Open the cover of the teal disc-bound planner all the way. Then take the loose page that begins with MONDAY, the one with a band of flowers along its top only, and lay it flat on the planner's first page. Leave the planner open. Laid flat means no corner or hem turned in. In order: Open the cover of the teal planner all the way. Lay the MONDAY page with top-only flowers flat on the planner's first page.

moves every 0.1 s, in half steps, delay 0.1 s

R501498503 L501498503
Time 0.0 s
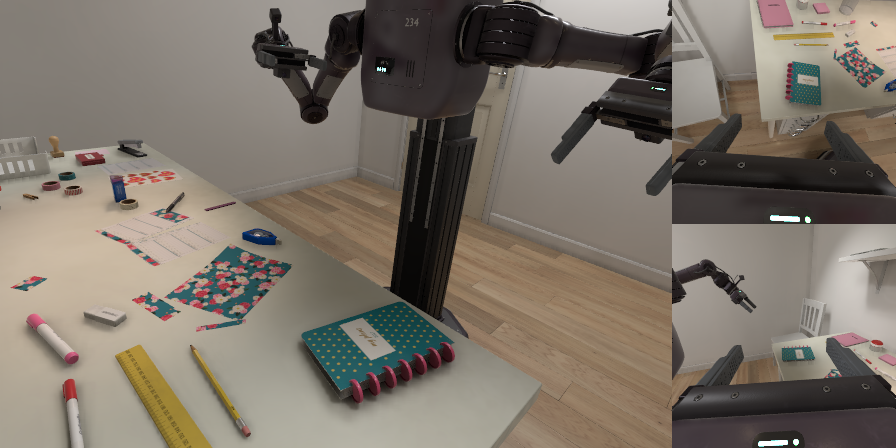C525 R482512477545507411411494454110e485550590 L587535369439573470451495587110e661501456

L498502504498502499500
R501500503 L493508505496504495490
L484520507491508491500
L475532509486512488489
L462546511482516483500
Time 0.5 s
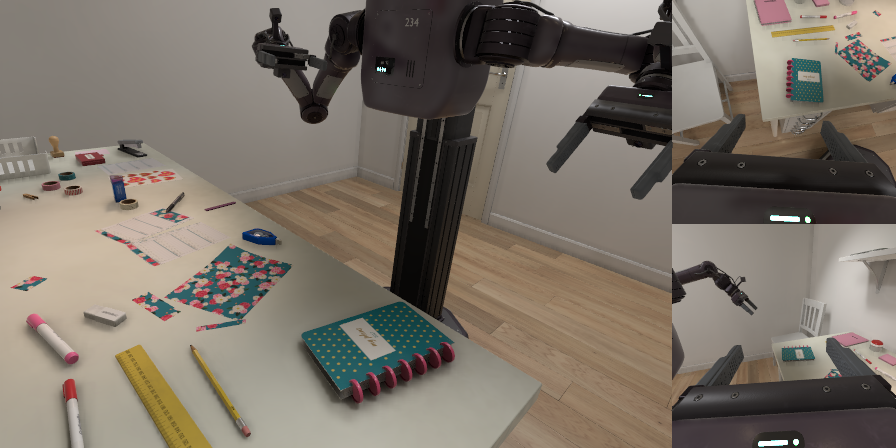C525 R482512477545507411411494454110e485550590 L585538370441575469455502589093e661500455

L453560515478520479487e497498480
L447570517473524474500e496498475
L443574517470526472486e492494464
L443574517471526470500e490488451
L443574517471528470487e485486439
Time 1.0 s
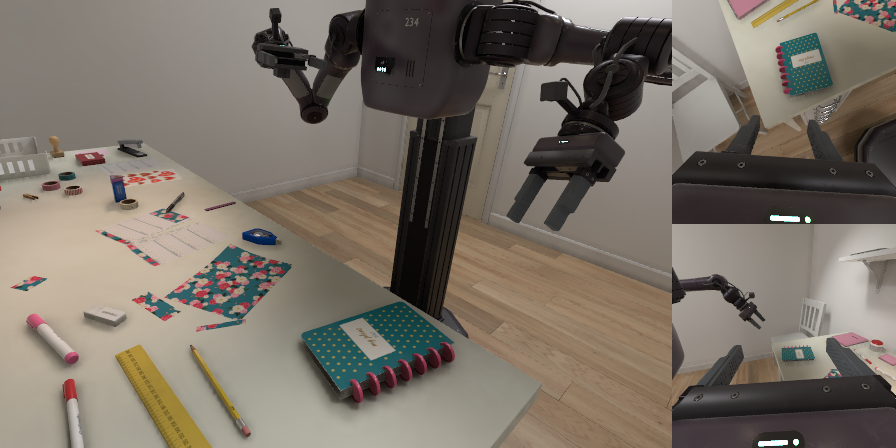C525 R482512477545507411411494454110e485550590 L571557373452579462479531593062e660499450

L441574516470528472500e477488430
L441574516470526472488e470490417
L443574517472526471500e459492404
L444570515472526473493
L453558511474522477500
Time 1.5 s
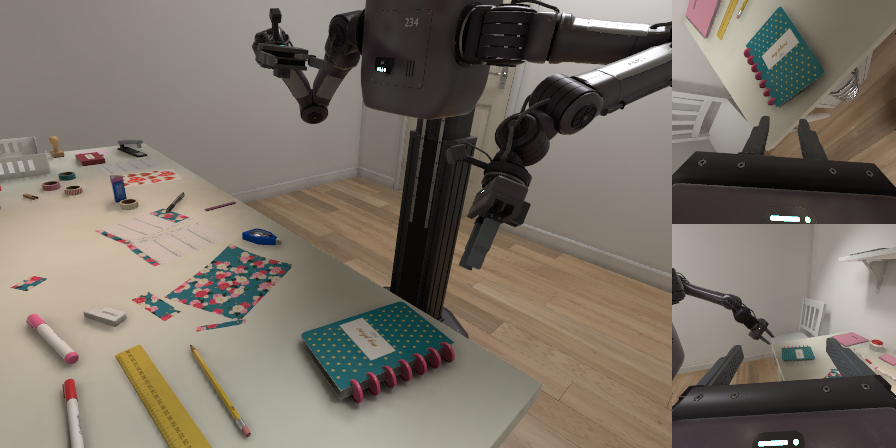C525 R482512477545507411411494454110e485550590 L554578377463579452514556581031e653496428

L462548511481518480500
L473534508487512486500
L483520506490508492500
L493508505495504497500
L498502504498502499497
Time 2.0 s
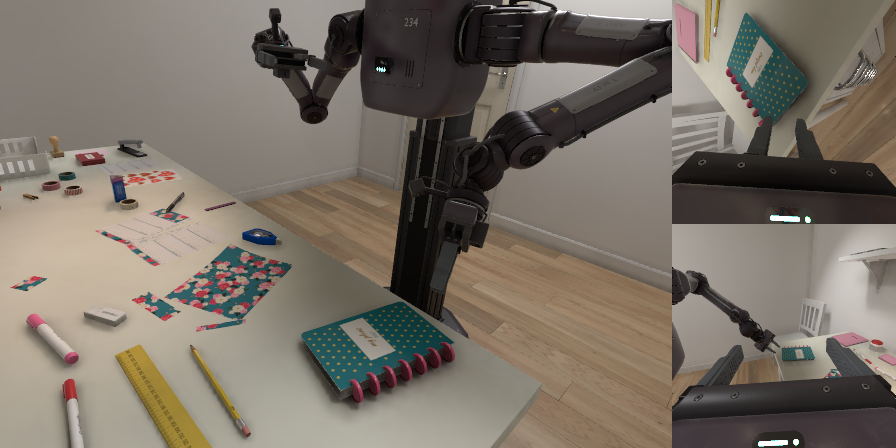C525 R482512477545507411411494454110e485550590 L546588379467577445533564569030e639496411

hold
hold
hold
hold
hold
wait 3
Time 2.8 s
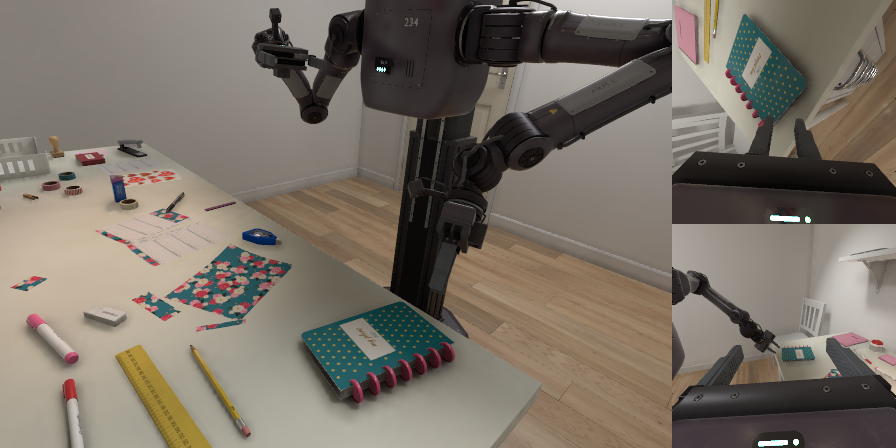C525 R482512477545507411411494454110e485550590 L546588379467577445533564569027e639496410

hold
hold
hold
L501498503
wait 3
L498506499
L495518497
L488532493
L482540490
L479534488
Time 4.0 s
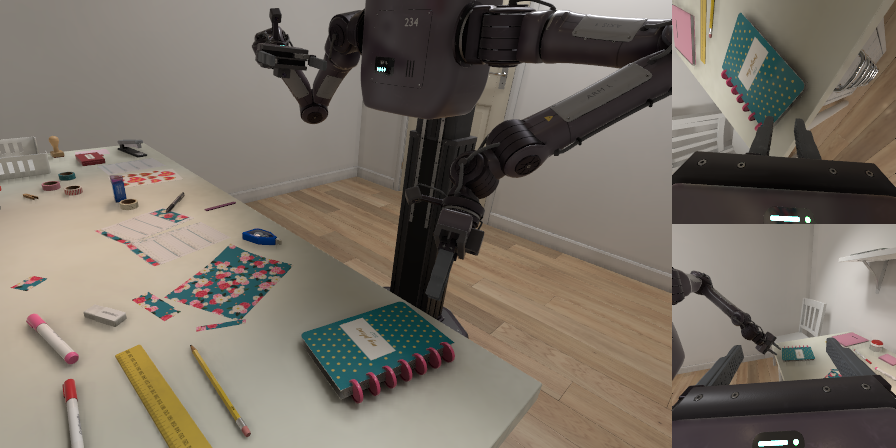C525 R482512477545507411411494454110e485550590 L544592378467577445533564569027e635497407

L479520488
L482508492
L485498494
L493488496
L498478499
